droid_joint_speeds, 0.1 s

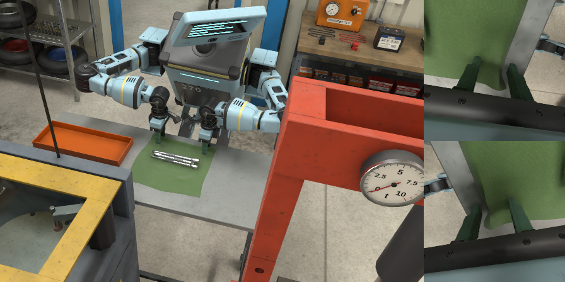R joints 122 35 -95 131 87 -86 7, 359 -108 13, 0 0 -100, 100 0 0, 44. L joints 123 32 -96 131 87 -85 8, 356 97 14, -1 0 -100, -100 0 1, 44. Torso joints 336. Base. Camera 1513 352 1072, -74 -15 -65, -26 96 8

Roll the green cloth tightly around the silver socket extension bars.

[0.00, 0.04, 0.00, 0.02, 0.00, 0.00, -0.01, 0.96, 0.00, 0.00, 0.00, 0.00, 0.00, 0.00, 0.00, 0.97, 0.000, 0.000, 0.000, 0.00]
